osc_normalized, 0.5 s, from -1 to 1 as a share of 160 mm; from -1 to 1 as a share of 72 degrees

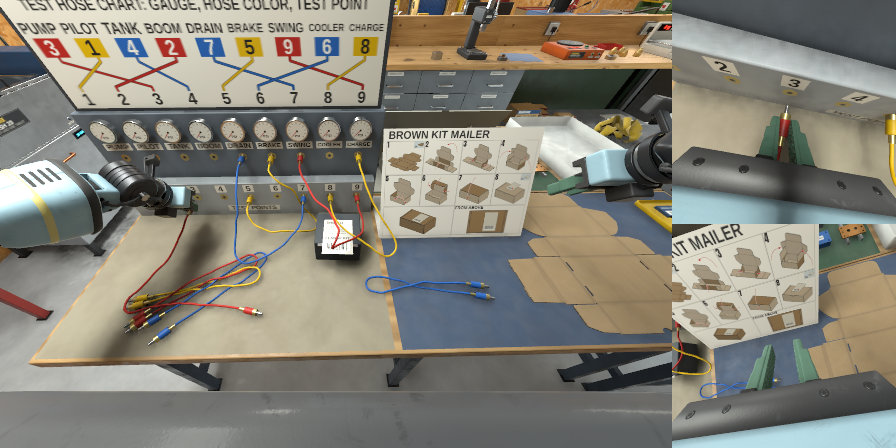R 504 -436 261, 57 0 -82, 0 -100 0, 27. L 643 416 82, 56 2 -83, 2 -100 -1, 13. Base. Head 0 47. Camera 142 0 549, 68 0 -73, 0 -100 0

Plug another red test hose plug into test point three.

[0.000, 0.000, 0.000, 0.000, 0.000, 0.000, 0.51, 0.124, 0.002, 0.005, 0.000, 0.000, 0.000, 1.00, 0.000, 0.000, 0.000, 0.000, 0.000]
